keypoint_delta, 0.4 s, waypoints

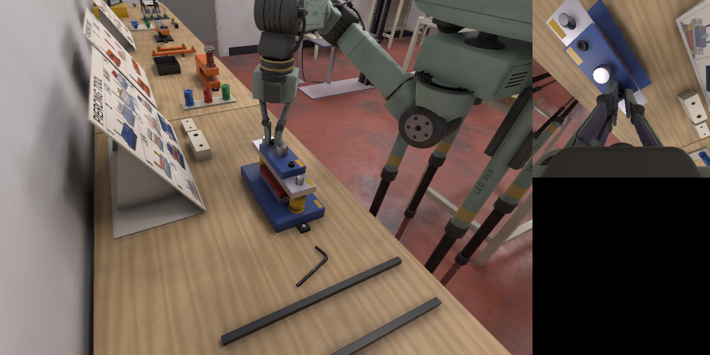R 24 335 551, 0 100 0, -98 0 19, 10. Base. Camera 477, 2 64 77, 100 -3 0

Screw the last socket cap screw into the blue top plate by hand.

R499500499516500518486501487 B500500500
